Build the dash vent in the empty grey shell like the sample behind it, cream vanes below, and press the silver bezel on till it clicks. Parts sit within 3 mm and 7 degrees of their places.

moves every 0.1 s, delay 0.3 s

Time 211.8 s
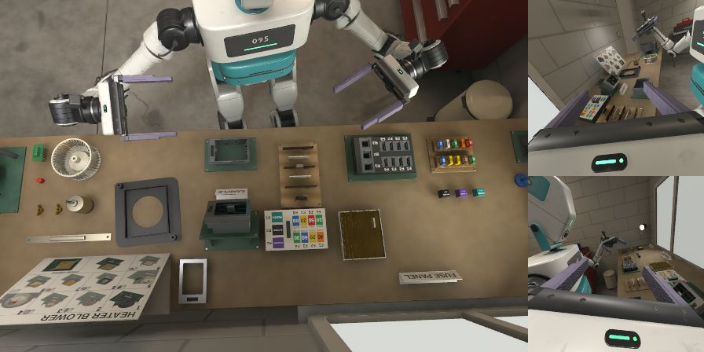C578 R437688338599507508506533406128e366742378 L553705345416520450452516586128e604752425

hold
B498500495
B492500483
B485500467
R498499502 L499499501 B478501452
B472502441
L499500500 B469502434
R500500501 B468502431
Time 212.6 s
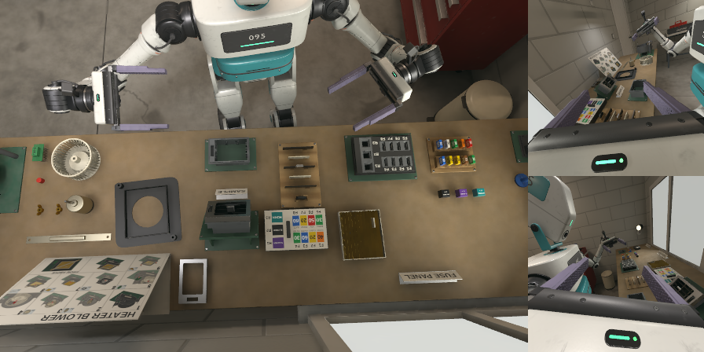C578 R427688348600507500497533406128e361742395 L544705345412520457460516590128e602751420

B469502433
B471502439
B476501449
B483500462
B490500478
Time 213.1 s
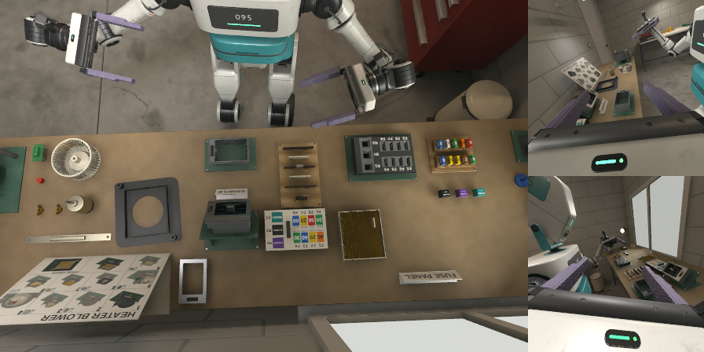C578 R407687382596507475474533409128e354742443 L519705350404520481484516597128e594751407

R501500498 L501501499
R502500498 L502500500
hold
L500500500
hold
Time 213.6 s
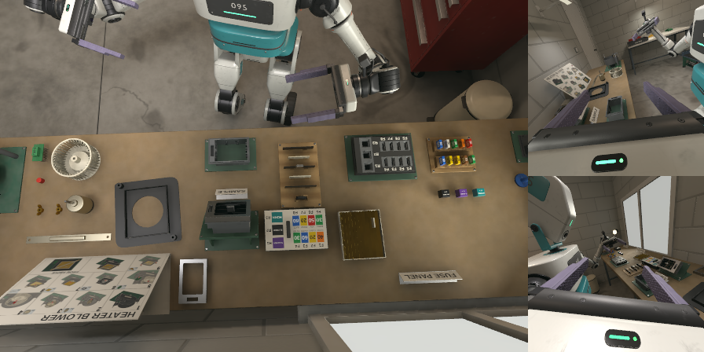C578 R403687392594507467467533412128e354742458 L512705352403520488491516598128e591752404

hold
L501503498501500498460
L502507495501500496460
L503513490502500492460
L505520486503500487500
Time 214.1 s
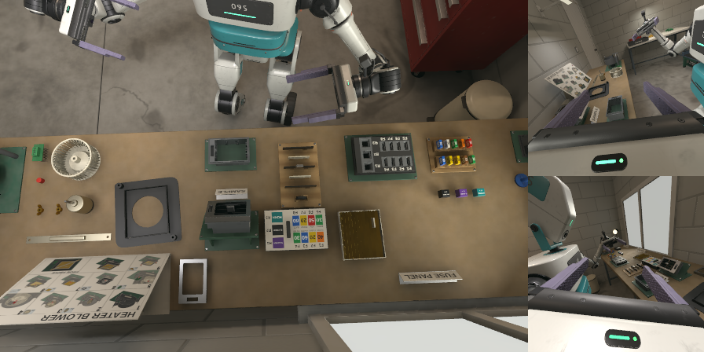C578 R403687392594507468467533411128e354742458 L512706352403521488491515598128e591751404

L507527482504499484460
L508533480504499483460
L509537479504499482460
L510539479504499481466
L510540479504499481500
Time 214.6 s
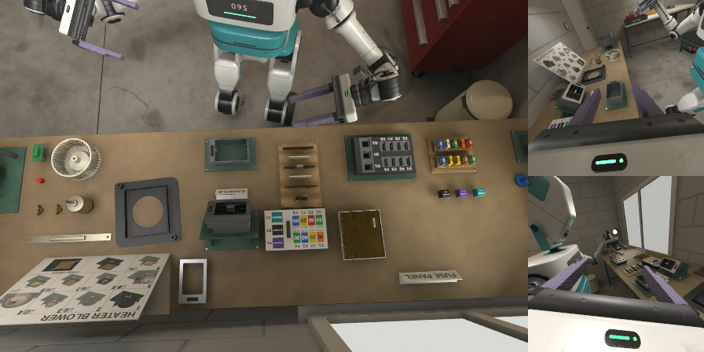C578 R403687392594507468467533411128e354742458 L515718344411544490494511599053e596742400

L510541480505499482500
L510543480505499482500
L510543481504499483500
L508540485503499485500e489502488
L506535489502500489500
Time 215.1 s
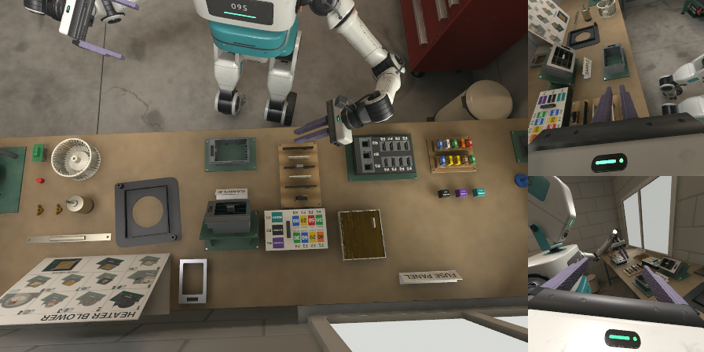C578 R403687392594507468467533411128e354742458 L521740333431572495496503600019e596734392

L503526493501500494500
L502517496500499497500
L501510499
L500506500
hold
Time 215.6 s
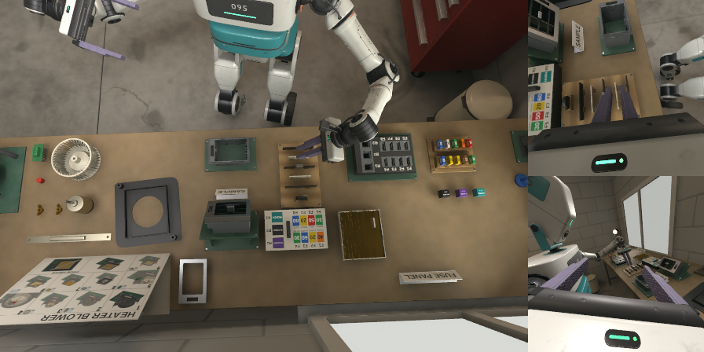C578 R403687392594507468467533411128e354742458 L524757327444583498495500600019e592735388

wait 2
L500501500
L500504500
L500508500
L500511500
L500512500
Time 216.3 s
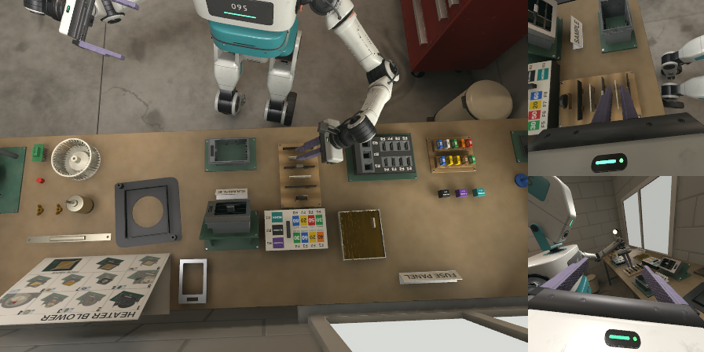C578 R403687392594507468467533411128e354742458 L524759327444583497495500600019e592736389

L500512500500500499500
L500511499
L500509499
L500506500
L500503500
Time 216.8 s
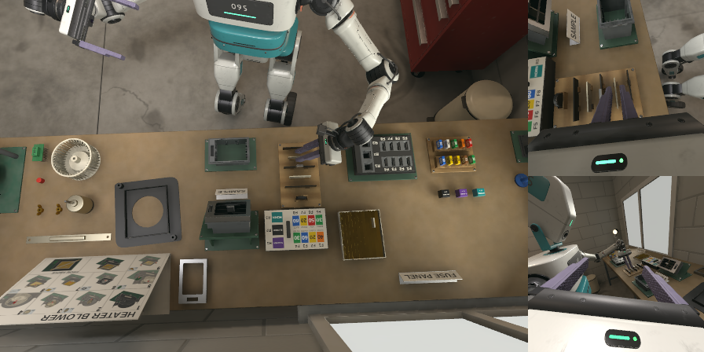C578 R403687392594507468467533411128e354742458 L524765327445584497495500600019e592738391

L500501500
hold
hold
L500500500500500500482
hold
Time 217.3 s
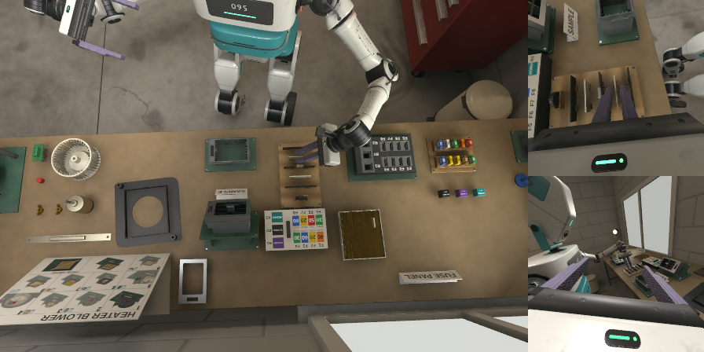C578 R403687392594507468467533411128e354742458 L524767327445584497495500600019e592739391

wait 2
L500499500
L500497500
L500494500
L500489500
L500483500
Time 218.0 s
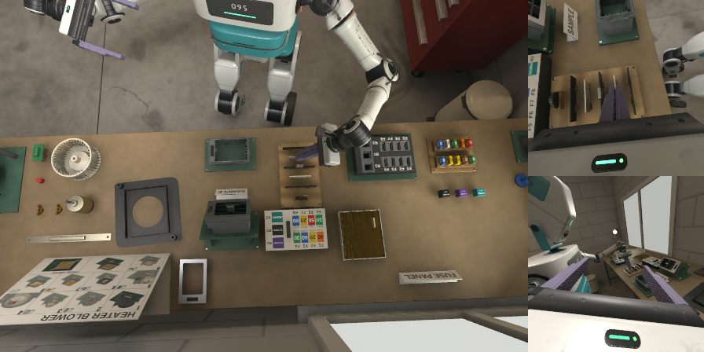C578 R403687392594507468467533411128e354742458 L524767327445584497495500600002e592738391

L499479500
L498478500500498500500
L493480500500495500500
L489482500500491501500
L483486500500487501500
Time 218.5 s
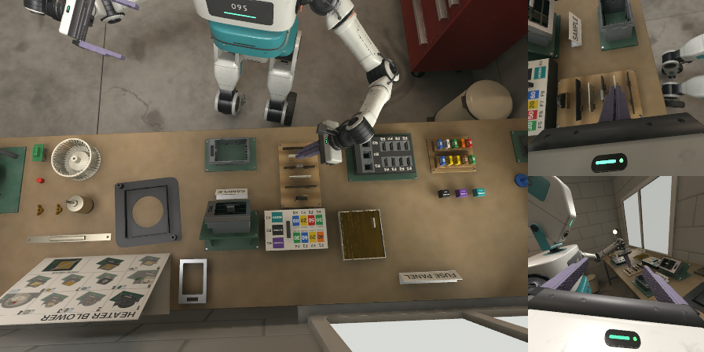C578 R403687392594507468467533411128e354742458 L524759327445584497494500600002e592735388

L479489500500484500500e494504497
L477491501500482500500
L477492501500482501500
L478494500500482501500
L478495500501481500500
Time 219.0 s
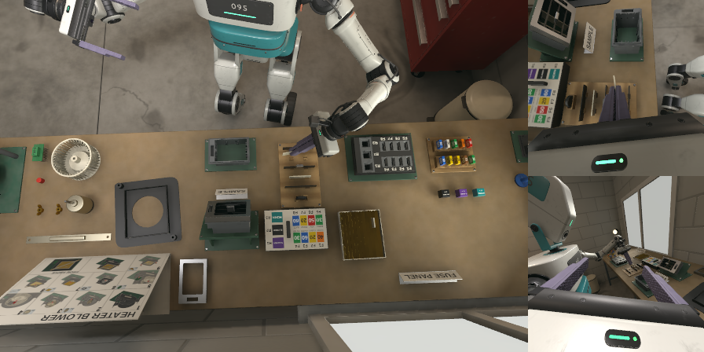C578 R403687392594507468467533411128e354742458 L515751327447584484472500596002e590735386

L478496500501481500500
L478497501500481500500
L478497501500482501500
L478497501500482501500
L478497501500481500500
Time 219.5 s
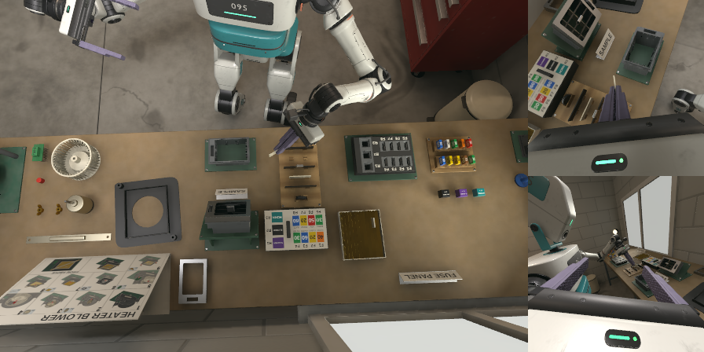C578 R403688392594507468467533411128e354742458 L503748327456584467440500580002e583737381

L479497502500481500500e475491481
L479497502500481500500e479481480
L479497502500482500500e478478480
L479498502500482500500e475476480
L479499502501482501500e473475482
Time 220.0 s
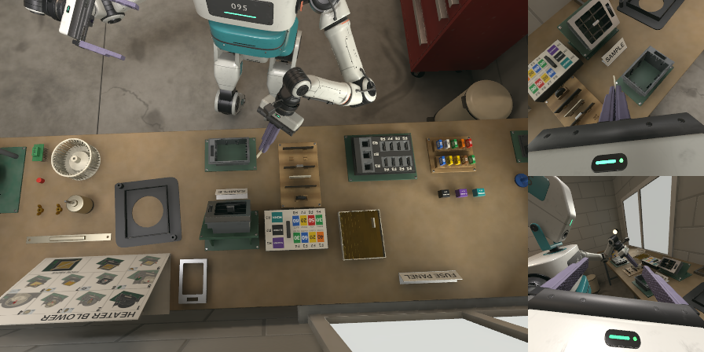C578 R403688392594507468467533411128e354742458 L491746328470583454416500555002e570733371

L479500502500481501500e470475484
L480501503500481500500e468476486
L480503503500482500500e467480489
L481504502501483501500e468483492
L485505502500486501500e475485495
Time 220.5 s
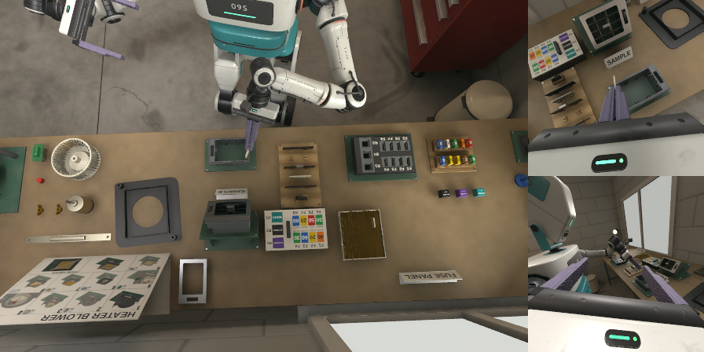C578 R403687392594507468467533411128e354742458 L480746329488583446403500522002e554720361

L488506502500490500500e481487497
L493508502500494500500e491491498
L497509501e499494499
L499509500e502497500
L500507500e503497500
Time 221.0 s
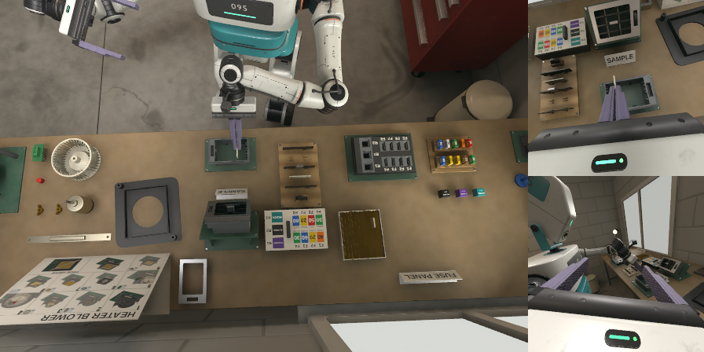C578 R403687392594507468467533411128e354742458 L472748330502583445400500496002e542712358

L500506500e502497500
L500503500e503493499
Le502494499
hold
hold
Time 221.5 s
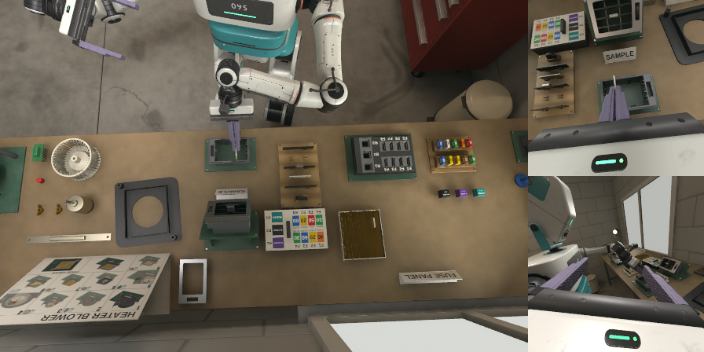C578 R403688392594507468467533411128e354742458 L471752330503583445400500495002e543710358

hold
hold
L500501499
L500502499e501495500
L500504500e501494500
L500505500e501494500
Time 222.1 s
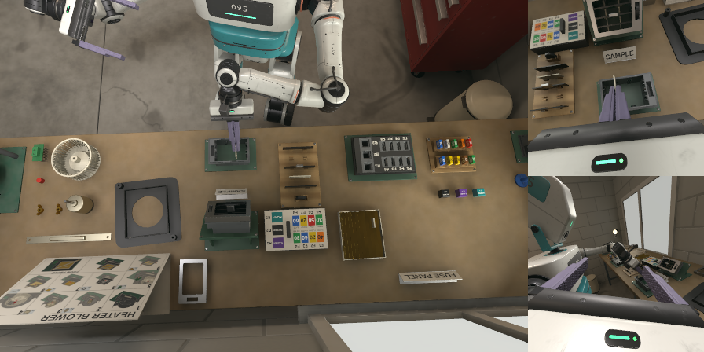C578 R403687392594507468467533411128e354742457 L471752330502583445400500496002e543709358

L500506500e501495500
L500505500e502493499
L500505500e502493500
L500504500e500496500
L500504500e500497500
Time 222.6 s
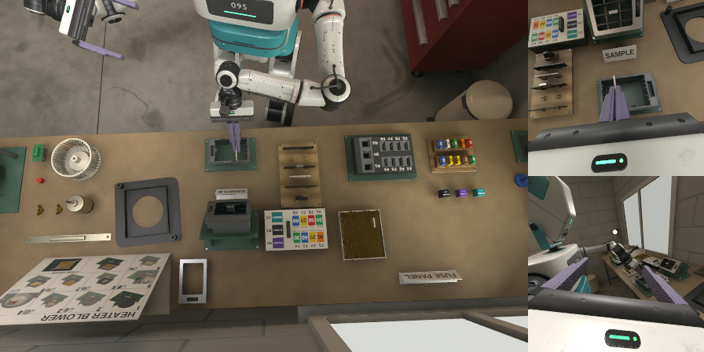C578 R403688392594507468467533411128e354742458 L471755330503583445400500495002e544706358

L500507500
L500504499
L500505500
L500505500
L500506500
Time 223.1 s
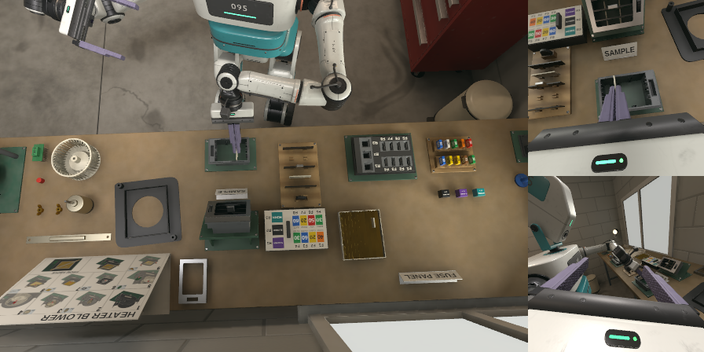C578 R403687392594507468467533411128e354742458 L471758329502583445400500496002e544705358

L500505500
L500505500
L500505500
L500506500
L500506500
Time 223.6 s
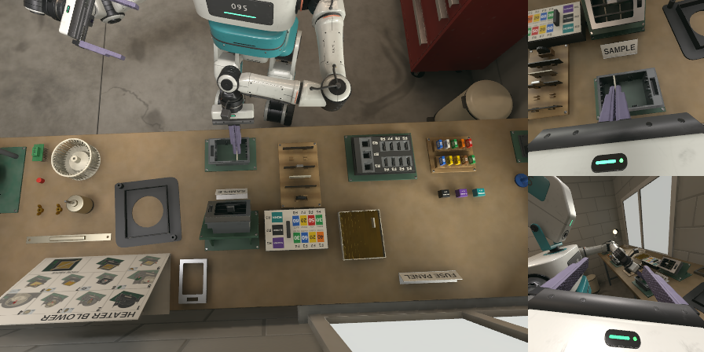C578 R403687392594507468467533411128e354742458 L471760329502583445400500496002e544707358

L500505500
L500505500
L500505500
L500505500
L500505500
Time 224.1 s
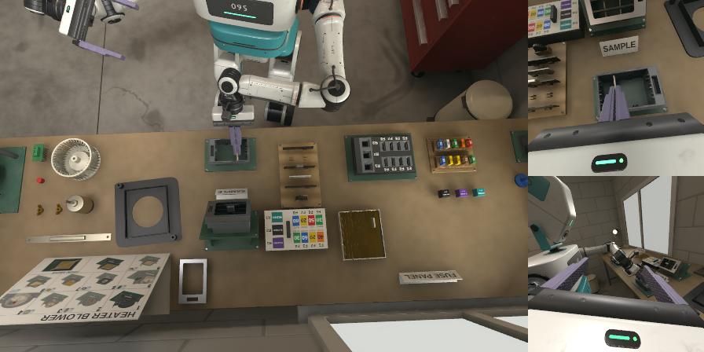C578 R403688392594507468467533411128e354742458 L471764329502583445400500496002e544708358

hold
hold
L500500499
hold
hold
hold
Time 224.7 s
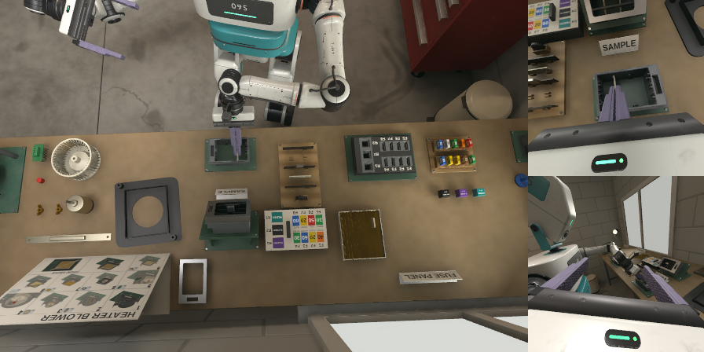C578 R403687392594507468467533411128e354742458 L471764329502583445400500496002e544709358

L500500500
hold
hold
hold
L500500500500500500516
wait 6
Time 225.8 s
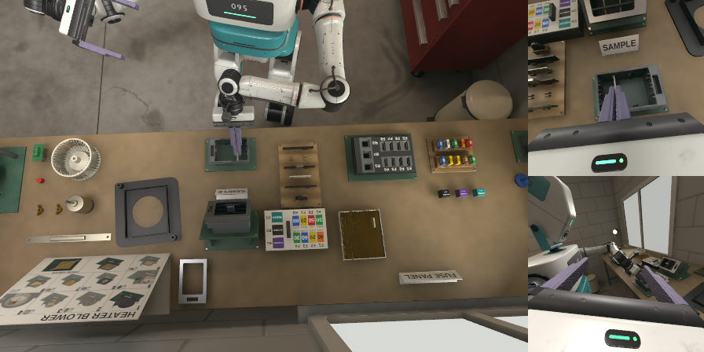C578 R403687392594507468467533411128e354742458 L471764329502583445400500496018e544709358

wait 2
L500495499
L500487499
L500481500
L501478500
L503479499500502500500
L506482497500505500500
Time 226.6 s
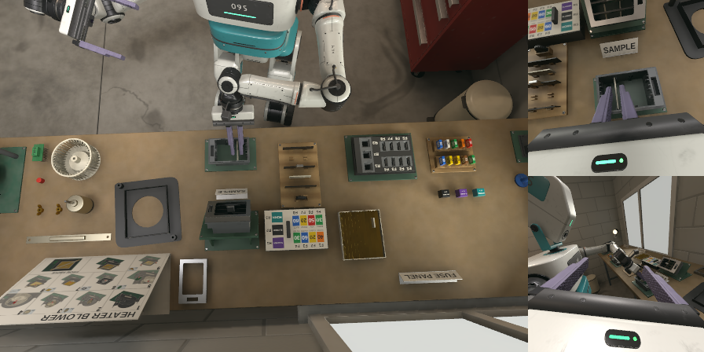C578 R403687392594507468467533411128e354742458 L471759329502583445400500496018e544706358

L510486495500509500500
L515490492500513500500
L519493491500516500500
L520494491500517500500
L520496491500518500500
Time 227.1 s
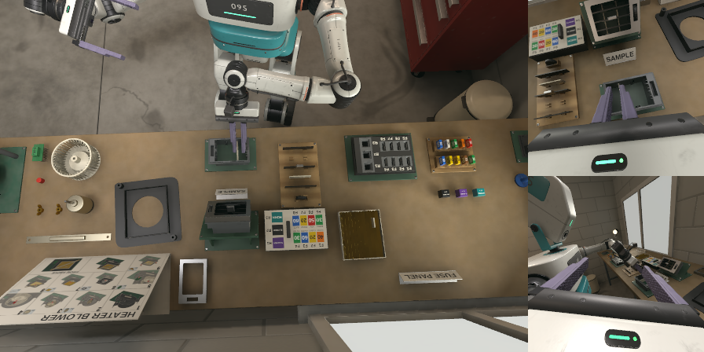C578 R402688392594507468467533411128e354742458 L476751327495583445400500509018e553702359

L520498491500518500500
L520500491500518501500
L520501491500518501500
L521501491500518500500
L521501492500518500500
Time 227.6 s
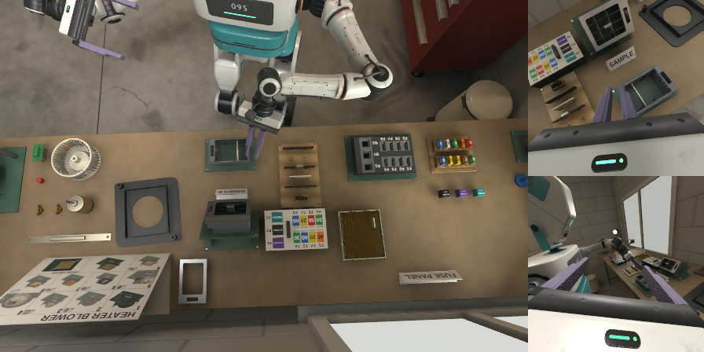C578 R403687392594507468467533411128e354742458 L487749322477583450409499541018e576703367

L521502492500518500500
L521502492500518500500
L521501492499518500500
L521501492499518500500
L521501492500518500500
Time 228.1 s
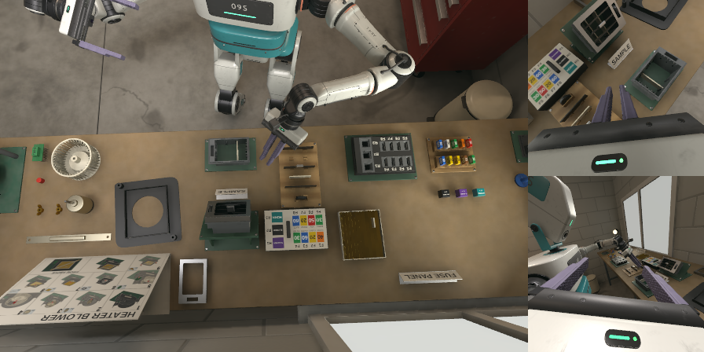C578 R403687392594507468467533411128e354742458 L498749318461583460428499569018e591705377

L521502492500518500500
L522503493499518500500
L522503493499519500500e503499503
L522505493500519499500
L522506492500518499500
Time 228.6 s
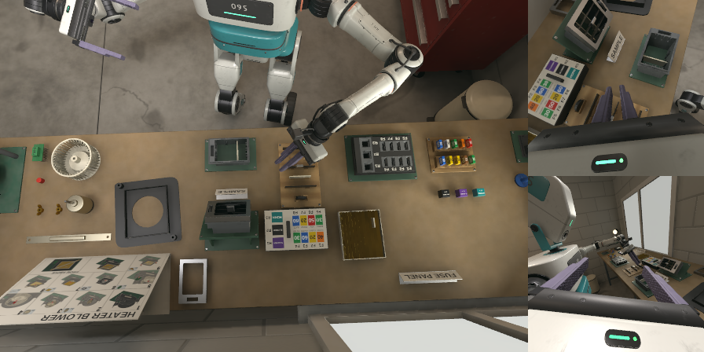C578 R403688392594507468467533411128e354742458 L510750314449582475455499589018e597707383

L521508493499517500500
L520510494499516500500
L516513496500513500500
L511516497500509500500
L506519498500505500500
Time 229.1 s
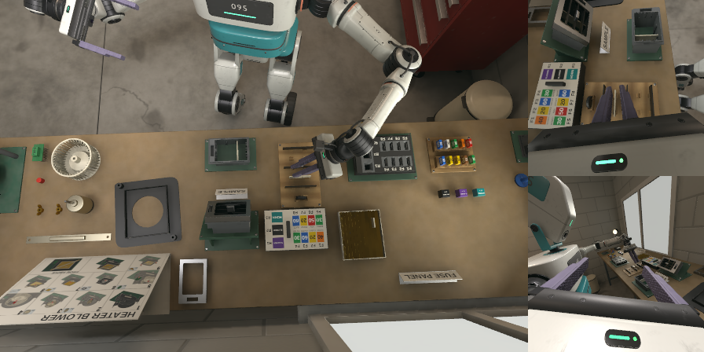C578 R403687392594507468467533411128e354742458 L522754310444582493486499599018e595708381

L503520499
L500518500
L500515500499500499500
L500510500
L500506500
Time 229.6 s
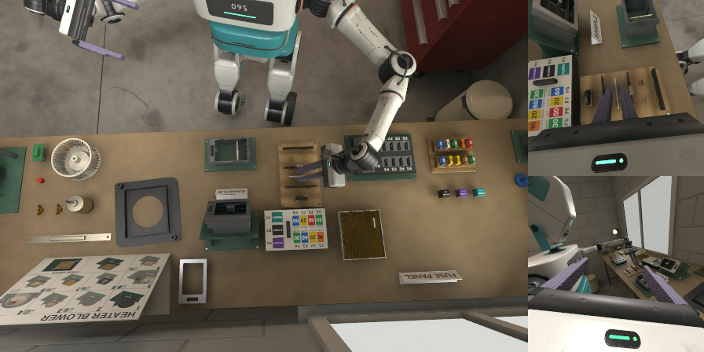C578 R403687392594507468467533411128e354742458 L525764310443582498495499600018e593712380

L500503500
hold
hold
L500500500500500500482
hold
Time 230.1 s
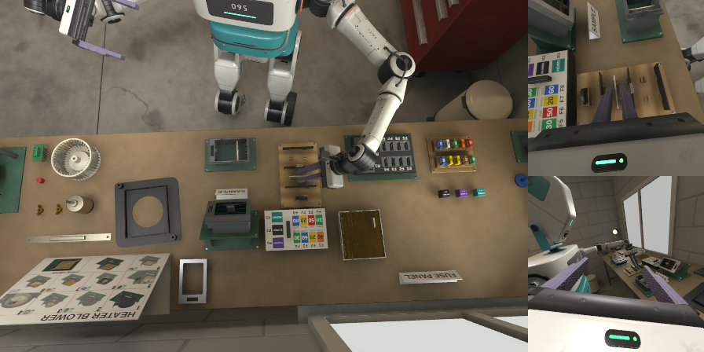C578 R403687392594507468467533411128e354742458 L525767309443582497495500600018e593713380

hold
hold
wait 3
L500498500
L500496500
L500491500
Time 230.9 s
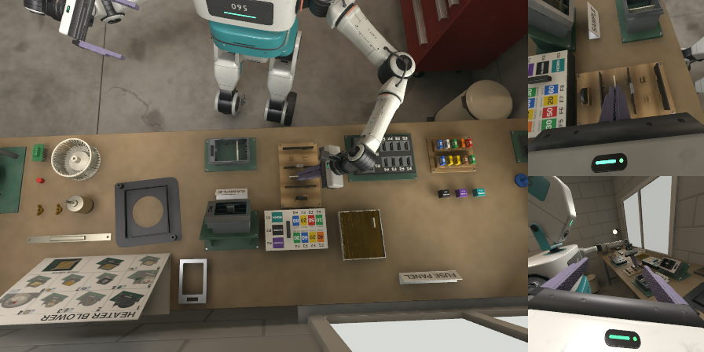C578 R403687392594507468467533411128e354742458 L525767309443582497495500600002e593713380

L500485500
L499480500
L498478500500499500500
L494479502500496500500
L489481503500493500500
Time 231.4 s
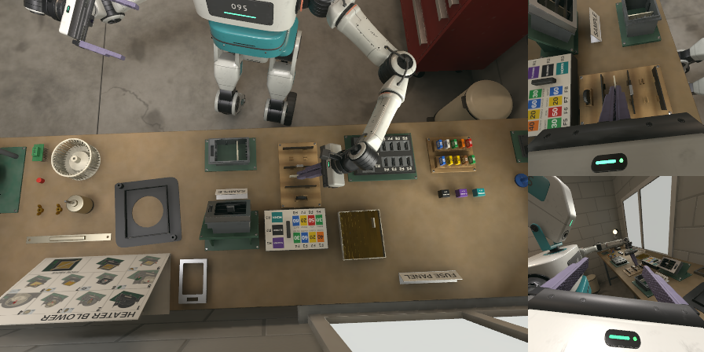C578 R403687392594507468467533411128e354742458 L525761309443582497495500600002e593711380

L483484504500488501500
L478488506501485501500
L474490507500483500500
L473491507500482500500
L473493508500481501500
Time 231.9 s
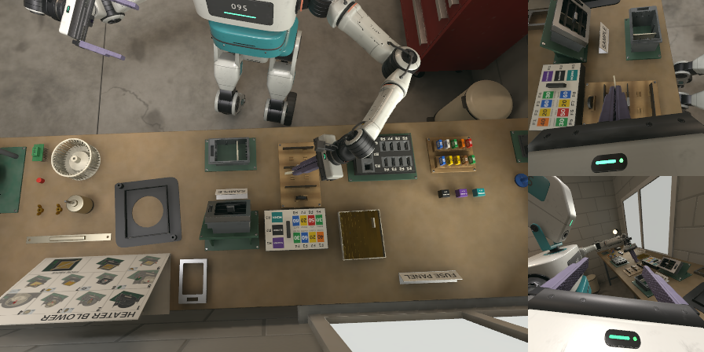C578 R403687392594507468467533411128e354742458 L518751311444582488478499598002e595708382

L473495508500481501500e498492497
L473496508501481501500
L473496507501481500500
L474497507500482500500
L474497508500481500500
